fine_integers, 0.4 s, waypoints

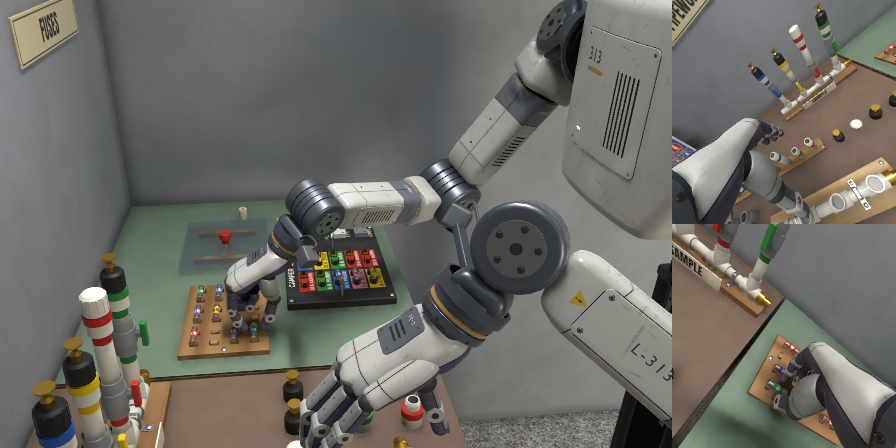R 597 -112 34, 0 0 -100, 100 -1 0, 8, tips 15 30 124, 16 63 125, 6 44 74, -10 40 66, -21 39 60. L 471 298 204, 0 1 -100, -100 0 0, 96, tips 15 12 123, 21 -106 124, 4 -106 125, -13 -107 122, -28 -104 102. Base. Camera 557 707 629, -10 -88 -46, -99 11 0
59675,-11165,3394,-22337,-22065,-5,817,1478,3016,12443,1556,6302,12505,616,4363,7447,-950,4044,6561,-2094,3911,5978,47111,29782,20381,-22178,22172,82,9600,1504,1198,12309,2111,-10565,12424,402,-10619,12530,-1255,-10691,12154,-2814,-10436,10223,0,0,0

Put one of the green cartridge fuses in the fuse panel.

59669,-11101,2578,-22342,-22066,-20,843,1496,3024,12444,1473,6270,12516,611,4352,7445,-952,4044,6559,-2075,3913,5994,47125,29785,20348,-22178,22173,83,9600,1502,1197,12309,2111,-10565,12424,402,-10618,12530,-1256,-10692,12154,-2815,-10436,10223,-1,-11,-4
